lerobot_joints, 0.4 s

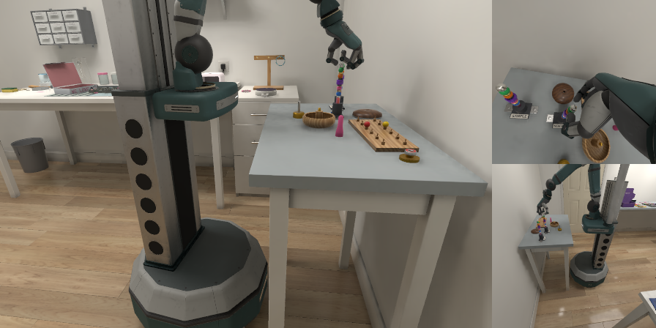R joints -14 3 122 27 38, 497 143 953, -15 35 -93, 93 -28 -25, 16, tips 15 24 106, 17 67 108, 6 44 66. Torso joints 526. Base. Camera 477 -845 1033, -27 88 -39, 96 28 -3
{"j1.pos": -14.0, "j2.pos": 3.4, "j3.pos": 122.1, "j4.pos": 27.5, "j5.pos": 38.1, "grip.pos": 17, "thumb_x.pos": 15.3, "thumb_y.pos": 24.0, "thumb_z.pos": 106.5, "index_x.pos": 17.3, "index_y.pos": 66.8, "index_z.pos": 108.1, "middle_x.pos": 6.2, "middle_y.pos": 43.8, "middle_z.pos": 65.9, "t1.pos": 525.7, "forward.pos": 0.0, "left.pos": 0.0, "turn_left.pos": 0.0}

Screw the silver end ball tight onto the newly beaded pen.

{"j1.pos": -14.2, "j2.pos": 3.6, "j3.pos": 121.0, "j4.pos": 28.5, "j5.pos": 32.2, "grip.pos": 18, "thumb_x.pos": 17.3, "thumb_y.pos": 24.0, "thumb_z.pos": 106.5, "index_x.pos": 17.3, "index_y.pos": 69.8, "index_z.pos": 108.1, "middle_x.pos": 6.3, "middle_y.pos": 43.3, "middle_z.pos": 73.8, "t1.pos": 525.6, "forward.pos": 0.1, "left.pos": 0.0, "turn_left.pos": 0.0}
